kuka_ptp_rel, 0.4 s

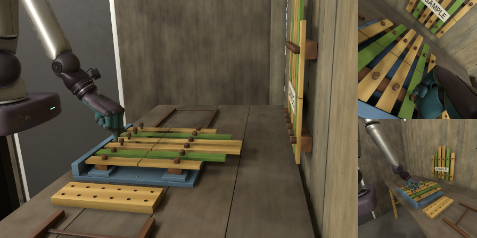R joints 15 20 7 138 -2 -15 -3, 424 -25 83, 0 0 -100, 100 -6 0, 0, tips 21 44 81, 16 52 126, 6 44 74, -10 40 66, -22 39 60. Torso joints 649. Base. Camera 837 -834 362, -25 93 -26, 97 25 -5

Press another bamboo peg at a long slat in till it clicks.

PTP_REL {A1 -5.59, A2 1.95, A3 -0.07, A4 0.12, A5 2.06, A6 -2.04, A7 -1.93}
SET_index({index_x 0.8, index_y -3.1, index_z -0.7})
